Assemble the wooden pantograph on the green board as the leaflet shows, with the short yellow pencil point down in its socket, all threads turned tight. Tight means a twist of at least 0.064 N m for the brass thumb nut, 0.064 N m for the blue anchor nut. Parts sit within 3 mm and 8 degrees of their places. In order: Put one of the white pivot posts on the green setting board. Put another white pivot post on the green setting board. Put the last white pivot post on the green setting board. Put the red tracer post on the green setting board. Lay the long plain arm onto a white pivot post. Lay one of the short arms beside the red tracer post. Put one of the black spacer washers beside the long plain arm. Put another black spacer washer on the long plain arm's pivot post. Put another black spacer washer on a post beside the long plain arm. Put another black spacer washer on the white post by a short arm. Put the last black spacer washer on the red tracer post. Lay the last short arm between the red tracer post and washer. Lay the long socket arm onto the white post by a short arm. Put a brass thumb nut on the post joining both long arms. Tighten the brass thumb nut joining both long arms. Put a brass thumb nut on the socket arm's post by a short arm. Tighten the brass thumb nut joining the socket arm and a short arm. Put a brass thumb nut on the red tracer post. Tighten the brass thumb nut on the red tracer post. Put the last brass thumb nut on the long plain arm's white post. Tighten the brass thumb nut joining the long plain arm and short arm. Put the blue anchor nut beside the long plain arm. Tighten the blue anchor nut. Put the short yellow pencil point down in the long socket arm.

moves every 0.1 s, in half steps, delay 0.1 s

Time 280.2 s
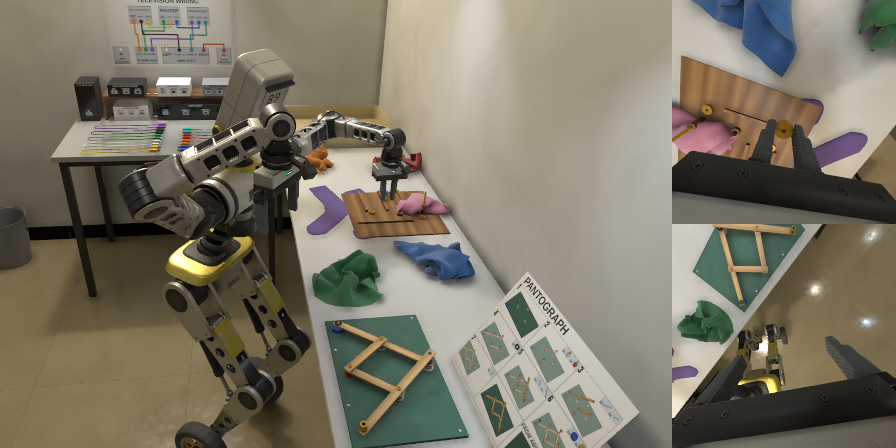C531 R475649500500600500455500411110e413627484 L553717659500600501404500471024e501671708

B500500497
B500500490
B500500480
L501500498 B500500469
R498500499 B500500459
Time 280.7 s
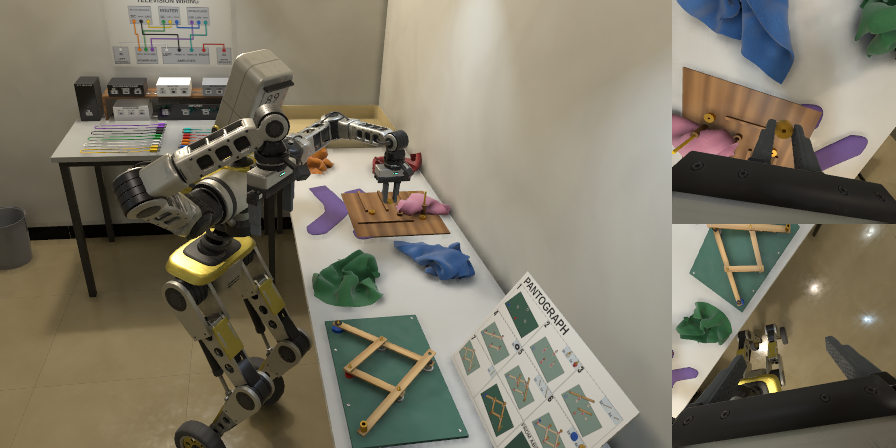C531 R470649498500600500450500413110e407627485 L556717652500600500403500477024e507671704

B500500449
R498500499 B500500441
L501500498 B500500434
B500500429
B500500424
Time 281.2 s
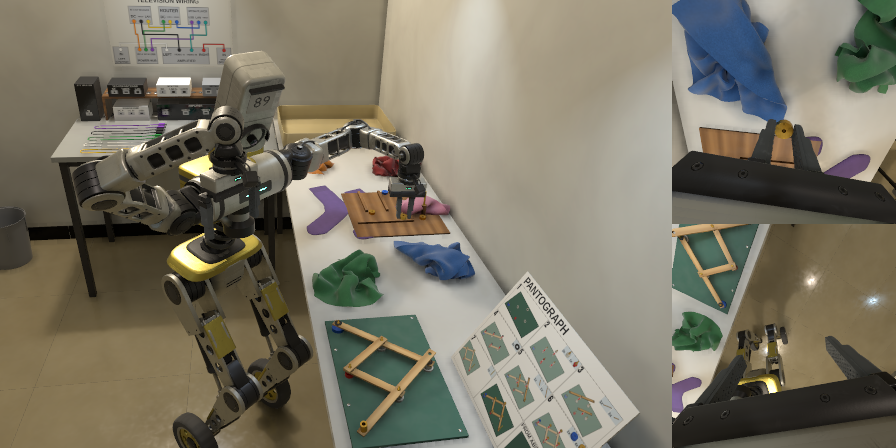C531 R447649492500600500432500426110e383627493 L565717622500600501400500499024e529671684

R498500499 B500500421
B500500419
B500500419
B500500421
B500500424
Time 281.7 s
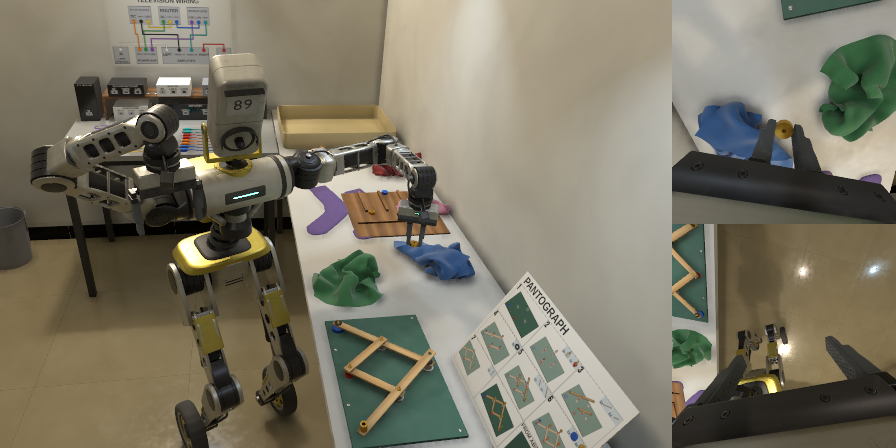C531 R415649492500600500414500449110e354627512 L566717582500600501404500528024e550671651

B500500429
B500500435
R502500501 B500500442
B500500450
B500500459
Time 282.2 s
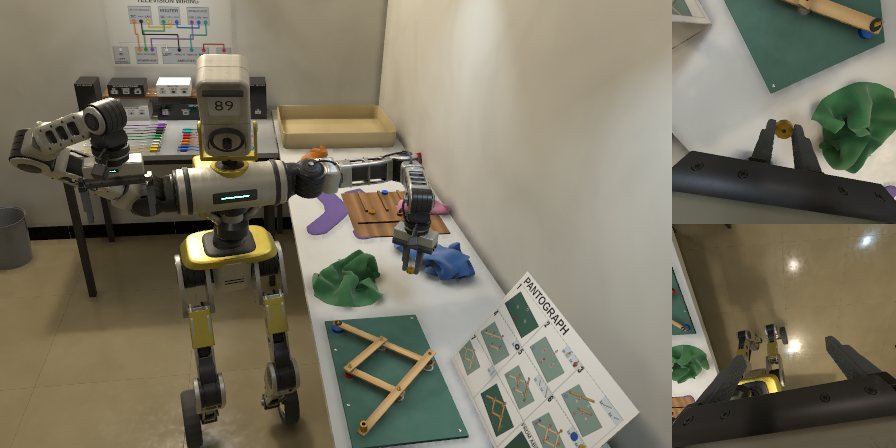C531 R391649499500600500404500471110e336627532 L559717551500600501413500550024e560671622

L499500502 B500500469
B500500480
R503500499 L501500503 B500500491
hold
L502500501499500502500
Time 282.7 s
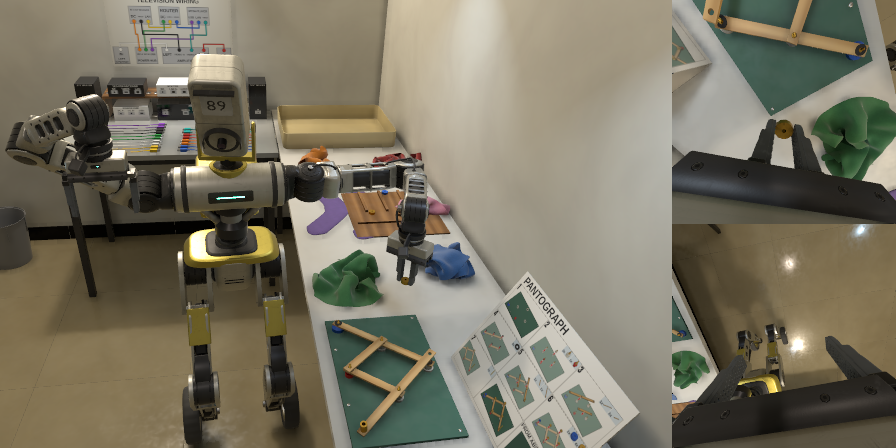C531 R385649502500600500403500477110e332627538 L556717543500600500417500555024e561671614

hold
hold
L507500477500496500500
L513500449500492500500
L520500420500488500500
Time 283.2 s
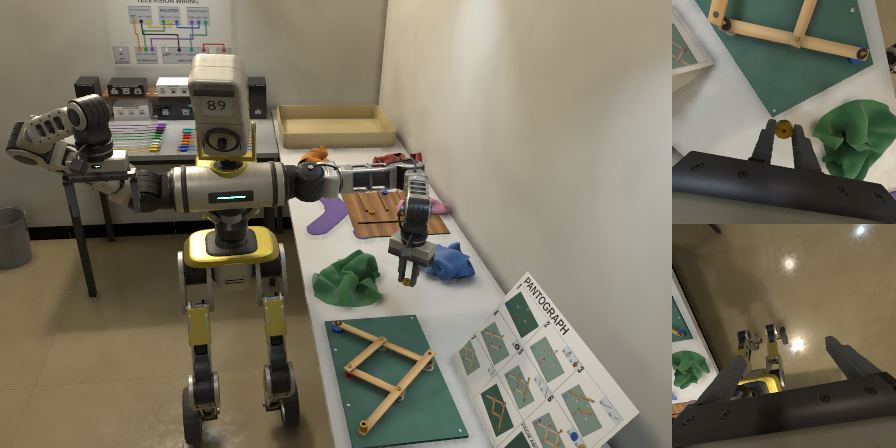C531 R385649502500600500403500477110e332627538 L557717538499600500415499553024e562673609

L525500402501486498500
L526500392501484498500
L527500390498484499500
L527500390498484499500
L527506397499484497500
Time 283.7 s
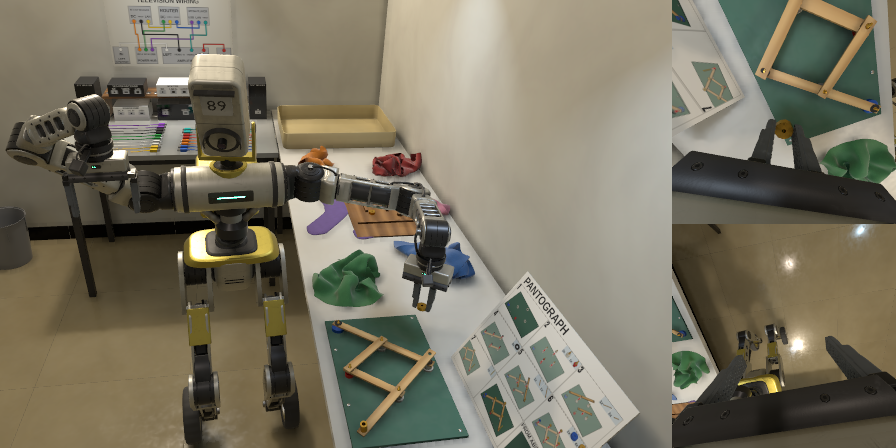C531 R385649502500600500403500477110e332627538 L564717511499600501409499540024e560679580

L521534416499488497500
L517562440497492497500
L510568469
L504554489498498499500
L503530499
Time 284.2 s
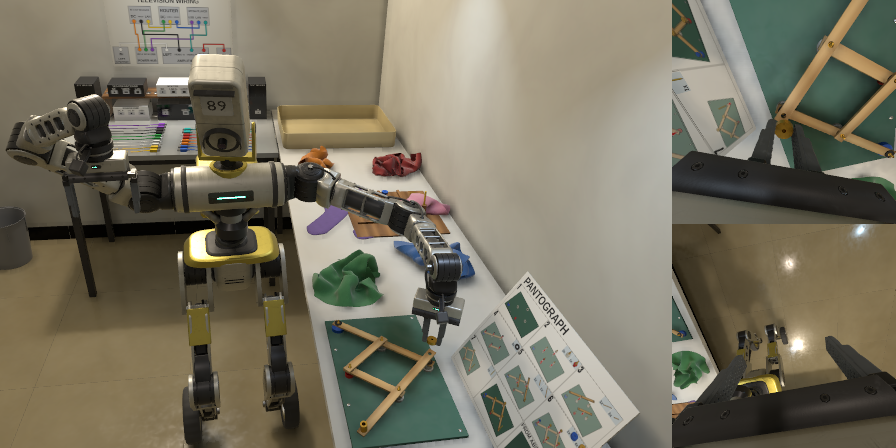C531 R385649501500600500403500477110e332627538 L568729497500600500406500534024e555683568

hold
hold
hold
L500502500
L500506500
L499510502
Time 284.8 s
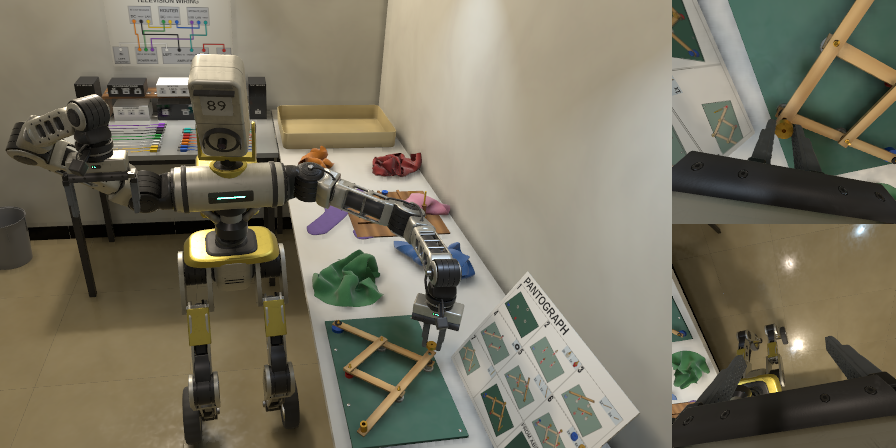C531 R385649501500600500403500477110e332627538 L568731497500600500406500534024e556684568

L501512503
L502510501
L500510500
L498510499
L500510500
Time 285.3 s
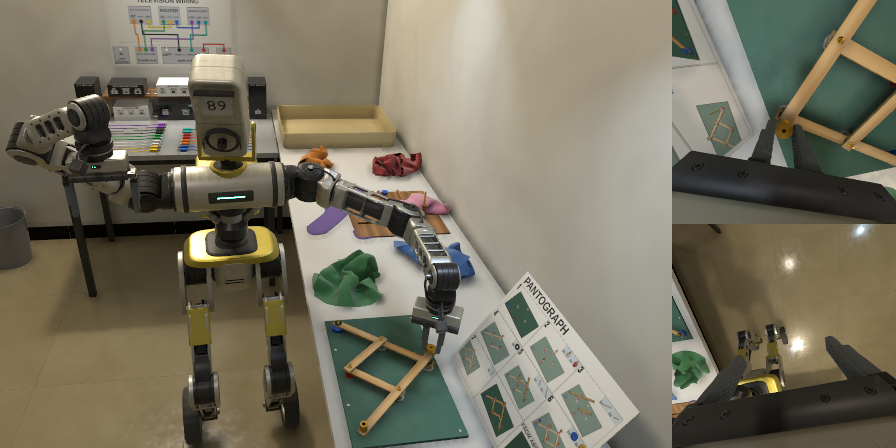C531 R385649501500600500403500477110e332627538 L568734498500600500406500534024e556685569

L500510500
L500512500
L500510500
L500510500
L500510500
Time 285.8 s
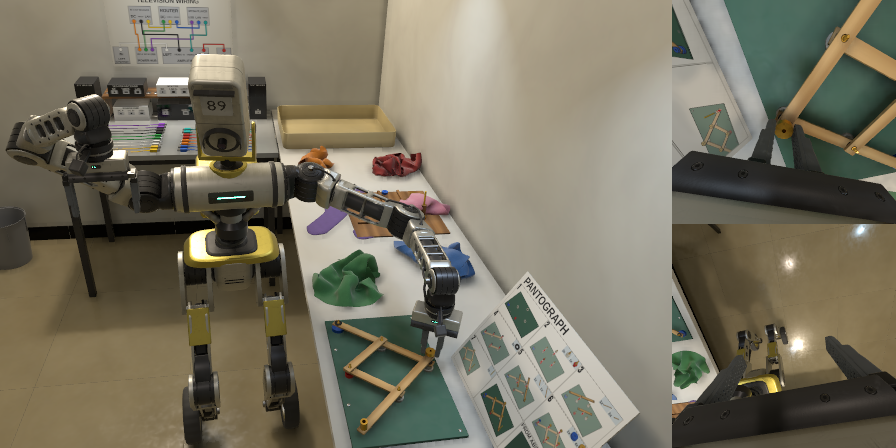C531 R385649501500600500403500477110e332627538 L568737498500600500406500534024e555686569

L500510500
L500510500
L500510500
L500508500
hold
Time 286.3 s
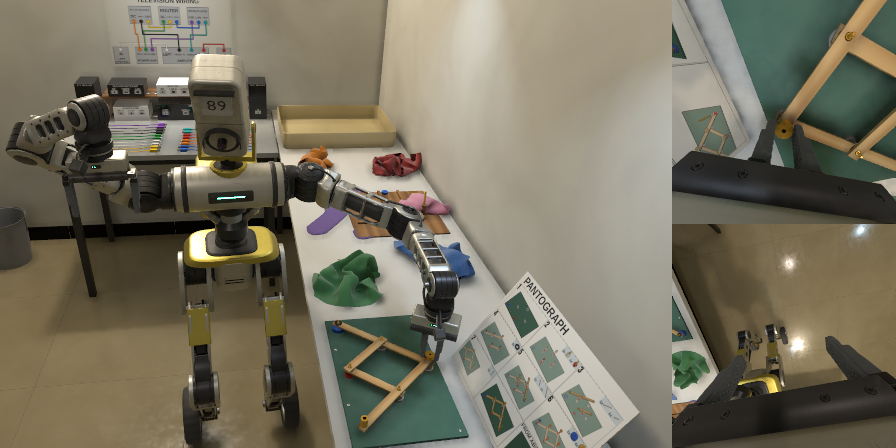C531 R385649501500600500403500477110e332627538 L568739498500600500406500534024e555687569

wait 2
L500504500
L500506500500508500500
L500508500500548500500
L500508500500590500500
L502508501500610500500e503490499
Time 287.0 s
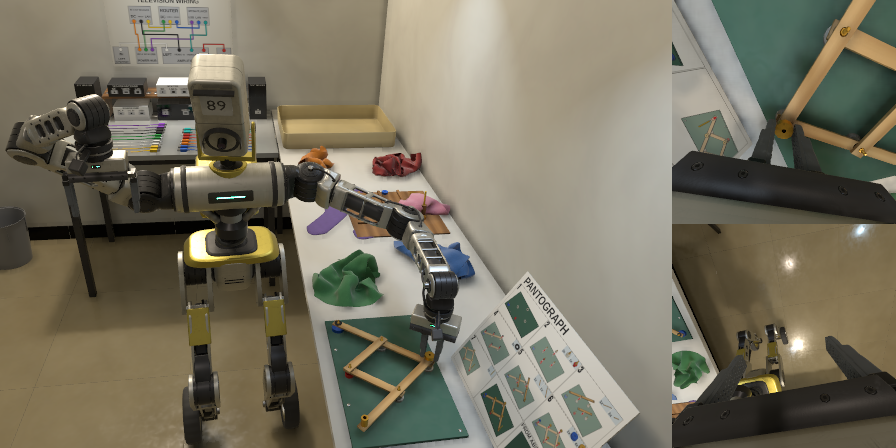C531 R385649502500600500403500477110e332627538 L568740498500600500412500547024e555687569

L502508501501616498500
L501506503501618498500
L499506502500618500500
L500506500502616501500
L500506500502616501500
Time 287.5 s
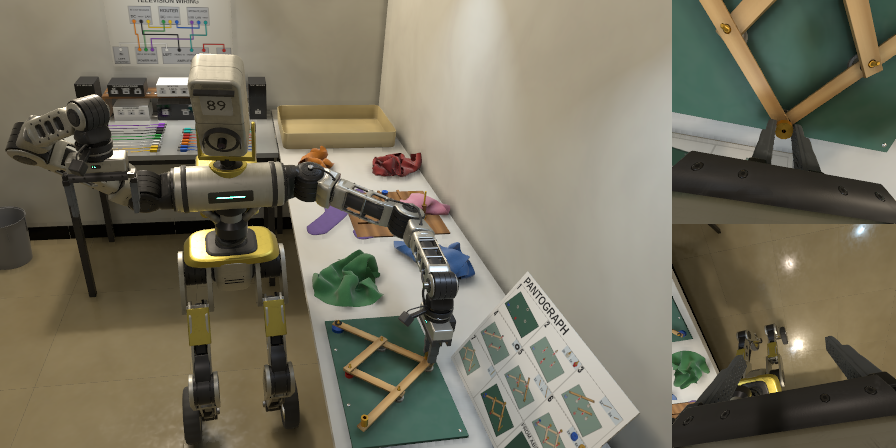C531 R385649502500600500403500477110e332627538 L568740498500600499496501600023e556685569

L500506500500616500500
L502506501500616500500
L502506501500618500500
L500506500500618500500
L500506500500616500500
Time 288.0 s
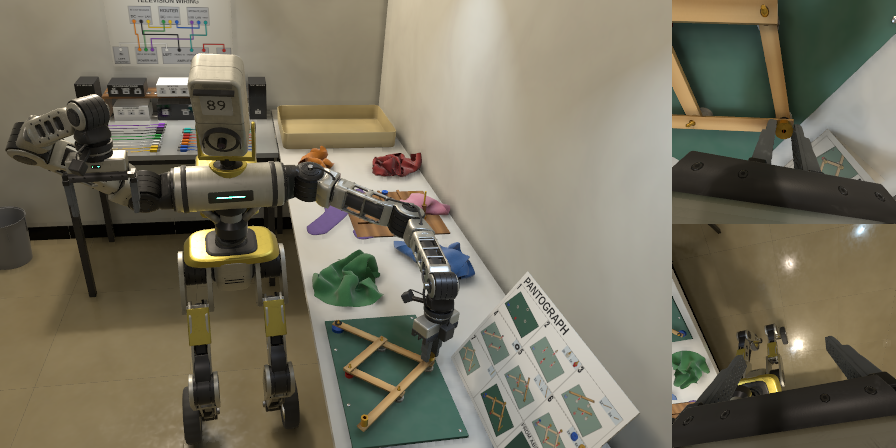C531 R385649502500600500403500477110e332627538 L568740498500600500590500543023e556684569

L500506500500616500500
L500506500500616500500
L500506500500618500500
L500506500500618500500
L500506500500616500500
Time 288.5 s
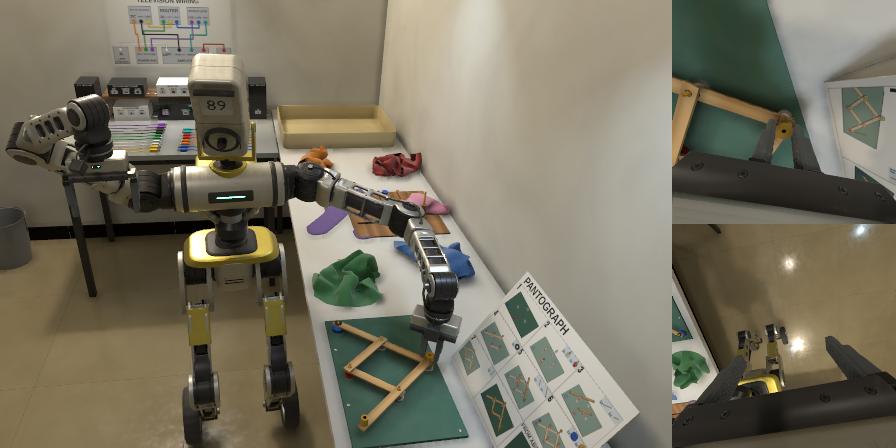C531 R385649502500600500403500477110e332627538 L568740498500600500587500451023e556684569

L500506500500616500500
L500506500500618500500
L500506500500618500500
L500506500502616501500
L500506500502616501500
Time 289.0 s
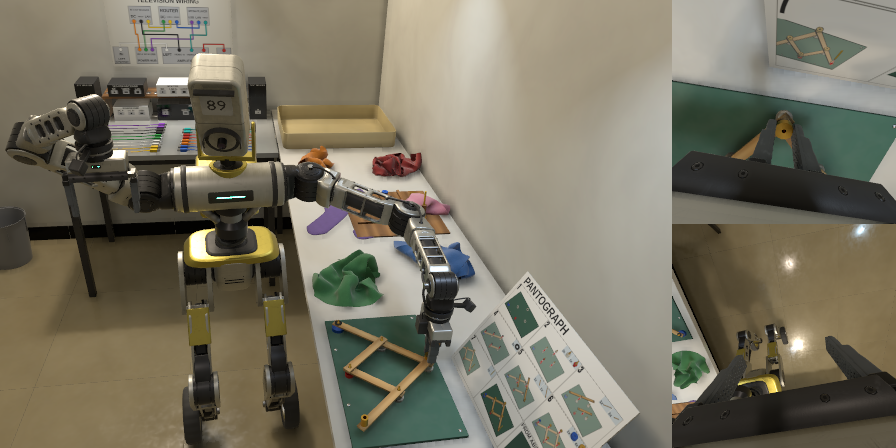C531 R385649502500600500403500477110e332627538 L568740498500600500500500400023e556684569

L500506500500618500500
L500506500500618500500
L500506500500608500500
L500506500502570501500
hold
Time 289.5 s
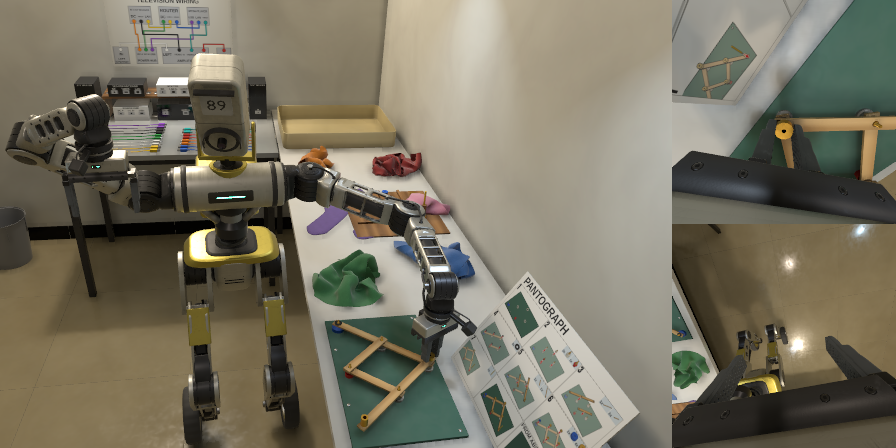C531 R385649502500600500403500477110e332627538 L568740498500600500414500450023e556683569

hold
hold
L499502502500500500510
L499500502500492500500
L500498500500452500500
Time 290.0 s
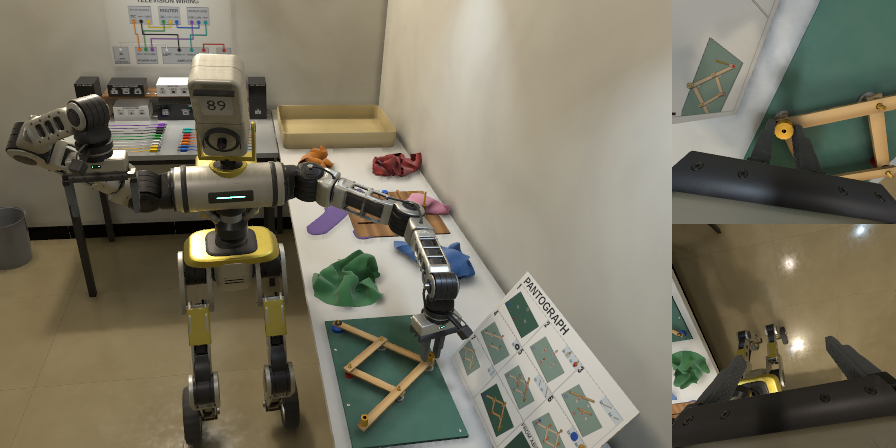C531 R385649501500600500403500477110e332627538 L568740498500600500408500460033e556683569

L500498500500408500500
L500500500500386500500
L500500500500382500500
L500500500500382500500e501494503
L500500500500380500500
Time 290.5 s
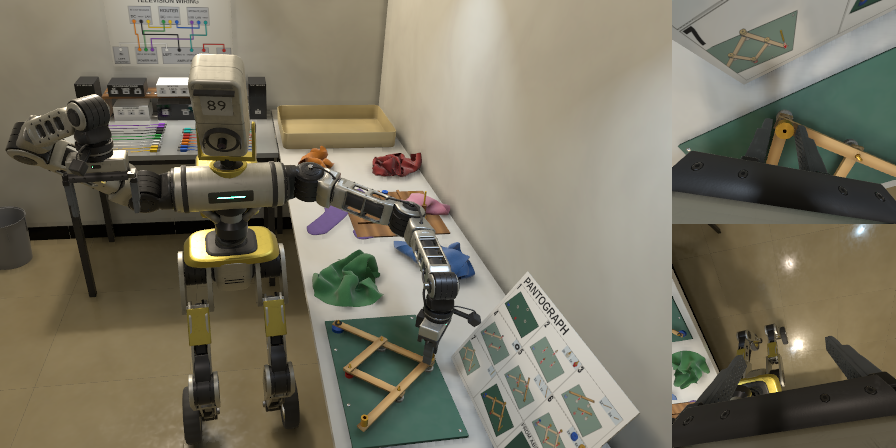C531 R385649501500600500403500477110e332627538 L568740498500600500462500407033e556684569

L500498500500380500500
L500500500500380500500
L500500500500382500500
L500500500500382500500
L500500500500382500500
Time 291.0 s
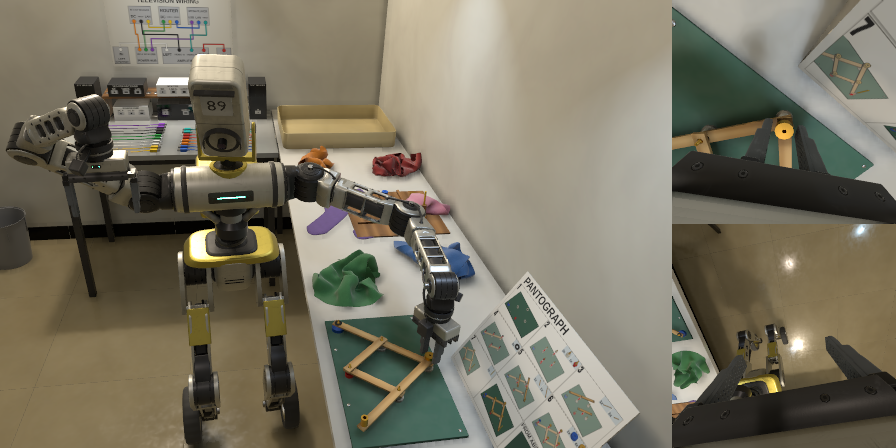C531 R385649501500600500403500477110e332627538 L568740498500600500565500424033e556683569

L500500500500380500500
L500500500500380500500
L498500499500382500500
L500502500500382500500
L500500500501380498500
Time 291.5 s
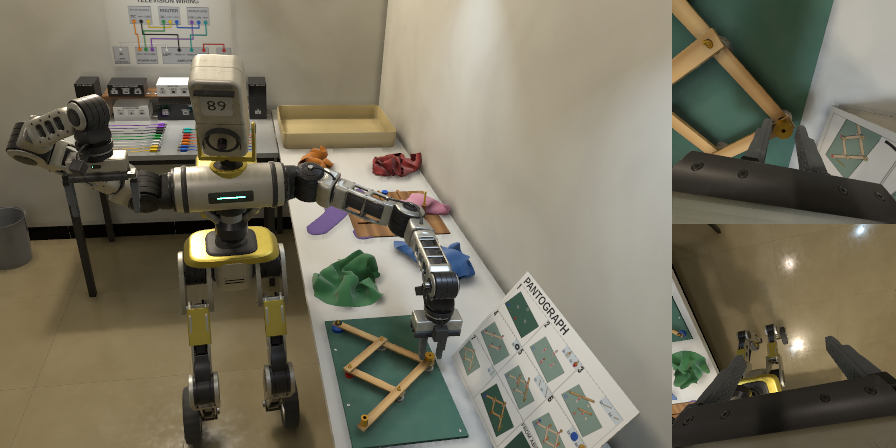C531 R385649502500600500403500477110e332627538 L568740498500600500597500523033e556684569

L500500500500380500500
L498500499500382500500
L500500500500382500500
L500500500500382500500
L500500500500380500500
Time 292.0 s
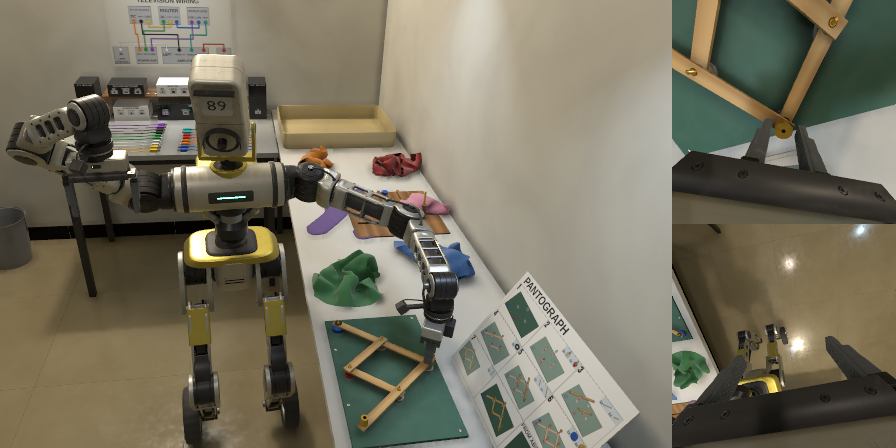C531 R385649501500600500403500477110e332627538 L568740498500600500513500599033e556686569

L500500500500380500500
L500500500500382500500
L500500500500382500500e500498500
L500500500500380500500
L500500500500388500500
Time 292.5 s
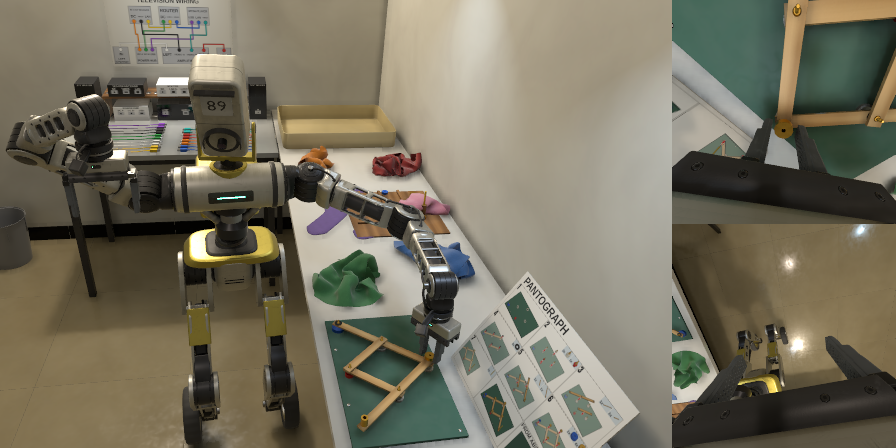C531 R385649502500600500403500477110e332627538 L568740498500600500425500566033e555686569

L500500500500430500500
L500500500500474500500
hold
hold
L500502500500500500467
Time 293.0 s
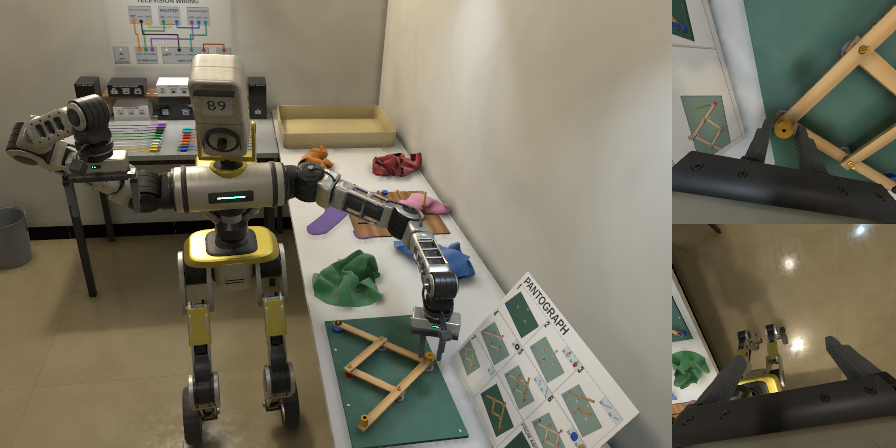C531 R385649502500600500403500477110e332627538 L568740498500600500402500518033e555687569

hold
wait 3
L500504500
L500506500500508500500
L500508500500550500500
L502508501502594501500
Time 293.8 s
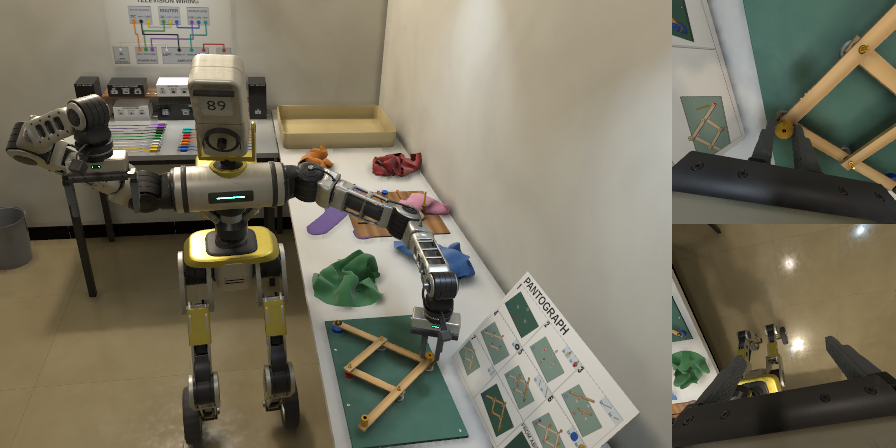C531 R385649502500600500403500477110e332627538 L568740498500600500402501520023e555687569

L502506501502614501500
L501506503500620500500
L501506503500620500500
L502506501500620500500
L500506500501620498500
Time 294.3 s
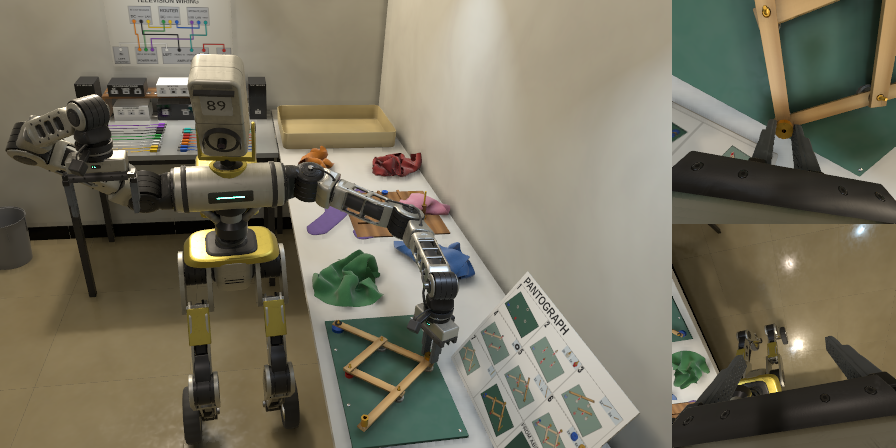C531 R385649502500600500403500477110e332627538 L568740498500600499472500596023e556686569

L500506500501620498500
L502506501500620500500
L502506501502622501500
L500506500500622500500
L500506500500620500500
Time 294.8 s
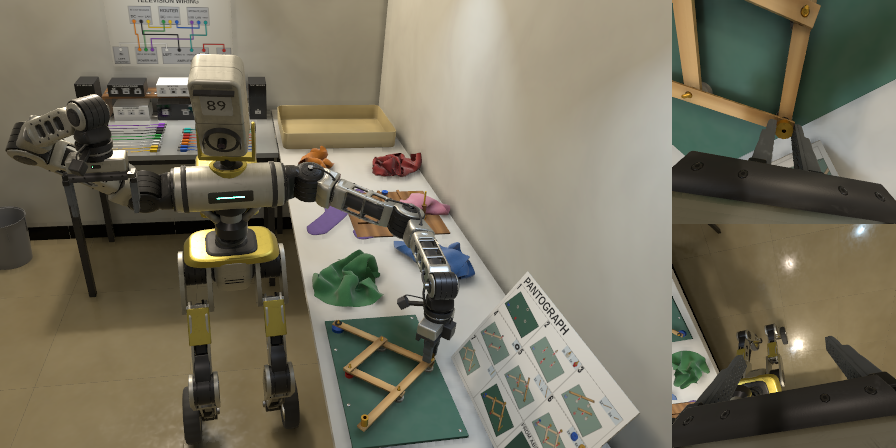C531 R385649502500600500403500477110e332627538 L568740498500600500565500576023e556685569

L500506500500620500500
L500506500500620500500
L500506500500620500500
L500506500500620500500
L500506500500622500500
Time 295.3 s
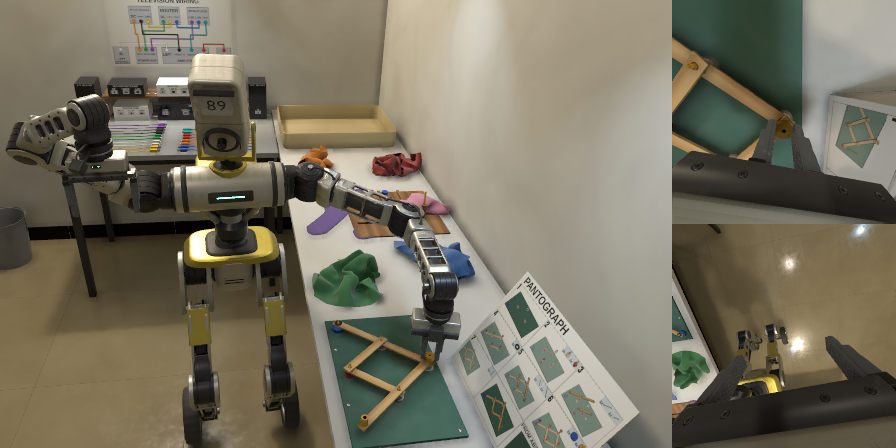C531 R385649502500600500403500477110e332627538 L568740498500600500597500477023e556685569

L500506500500622500500
L500506500502620501500
L500506500502620501500
L500506500500620500500
L500506500500620500500
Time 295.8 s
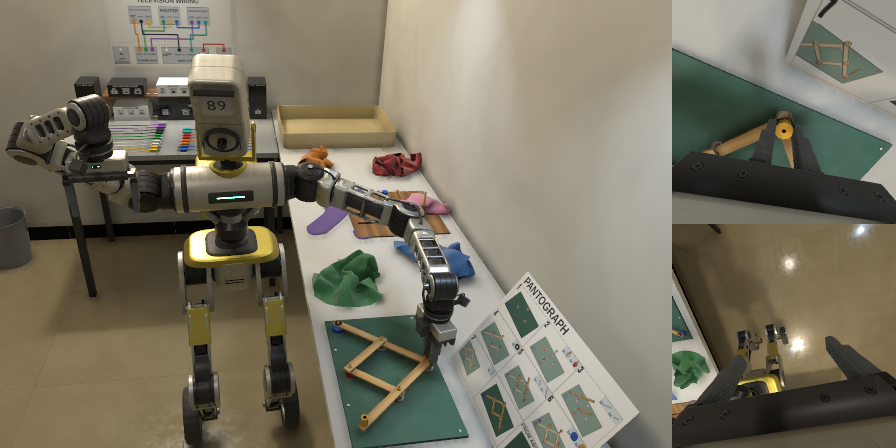C531 R385649502500600500403500477110e332627538 L568740498500600500524500403023e556684568

L500506500500620500500
L500506500502622501500
L500506500502622501500e500492500
L500506500500612500500
L500506500500572500500
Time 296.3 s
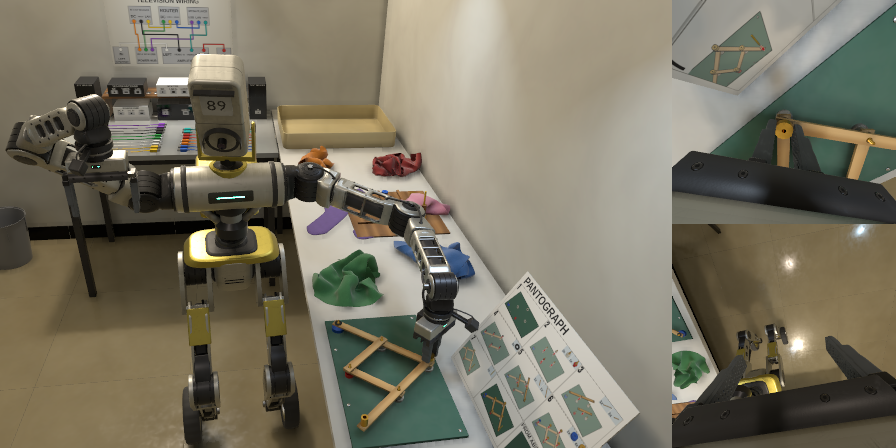C531 R385649502500600500403500477110e332627538 L568740498500600500425500434023e556683569

hold
hold
hold
L500502500500500500511
L500500500500492500500
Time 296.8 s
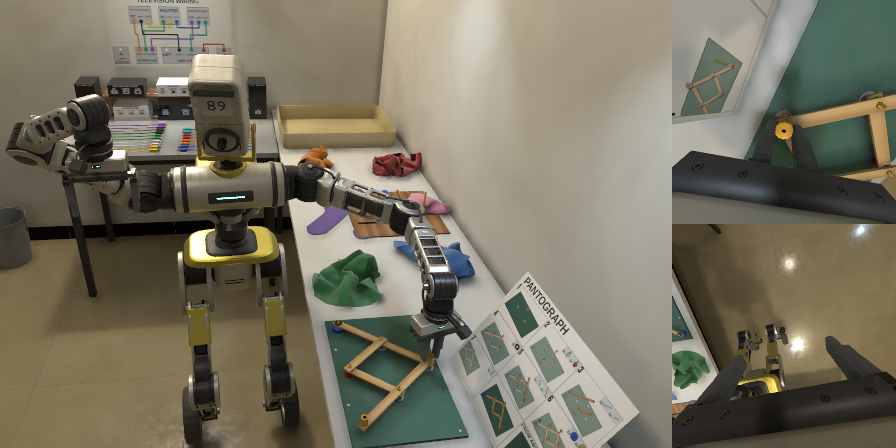C531 R385649502500600500403500477110e332627538 L568740498500600500408500461023e556683569

L502498501500452500500
L502498501500408500500
L500500500500386500500
L498500499500382500500
L500500500500382500500
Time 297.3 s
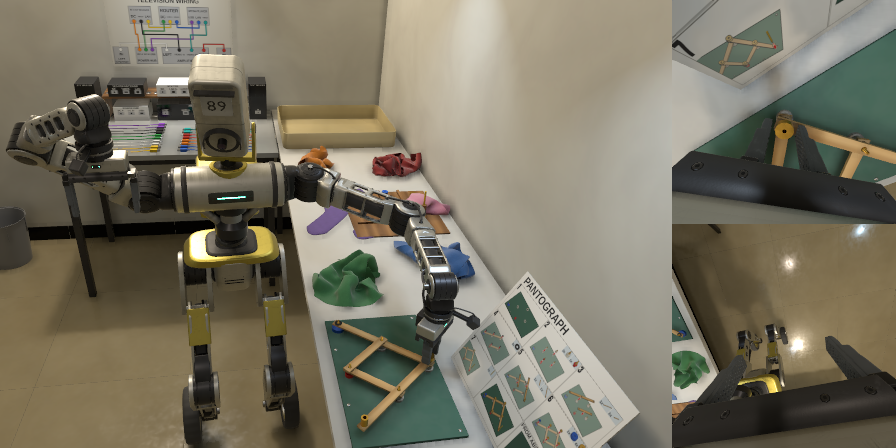C531 R385649501500600500403500477110e332627538 L568740498500600500462501408034e556683569

L500500500500380500500
L500500500500380500500
L500500500498382499500
L500500500498382499500
L500500500500380500500
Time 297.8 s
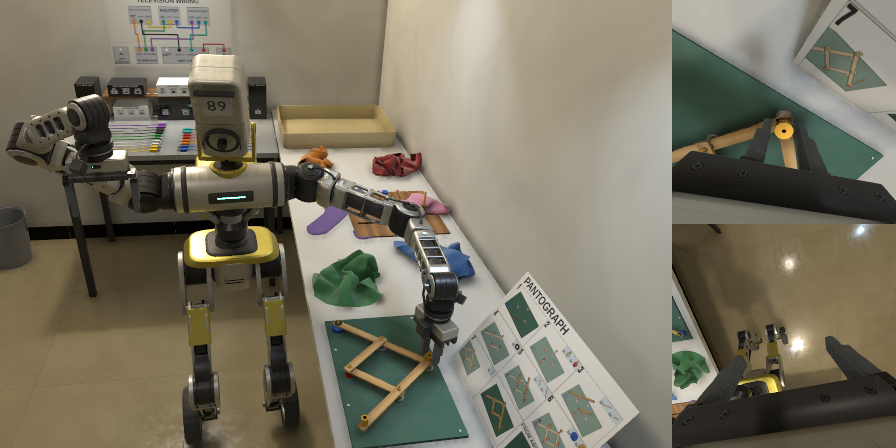C531 R385649502500600500403500477110e332627538 L568740498500600500564500423034e556684569

L500500500500380500500
L500500500500382500500
L500500500500382500500
L500500500500380500500
L500500500500380500500e501496498
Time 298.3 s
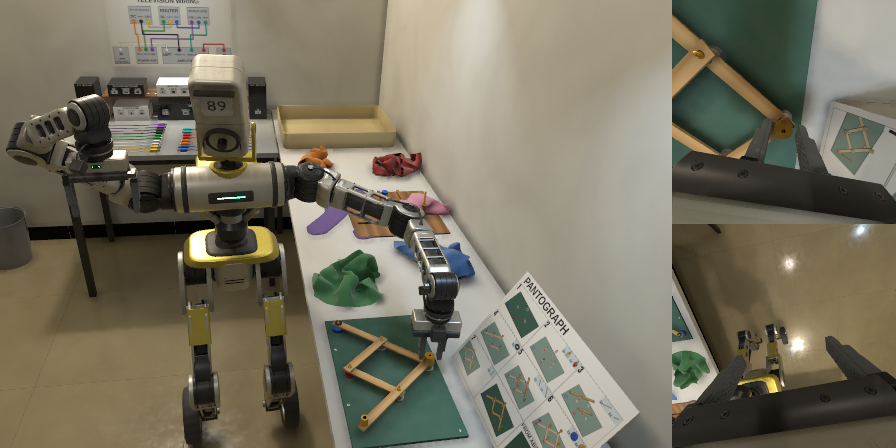C531 R385649501500600500403500477110e332627538 L568740498500600500597500522034e556685569

L500500500500382500500
L500500500500382500500
L500502500500382500500
L500500500500380500500
L500500500500380500500
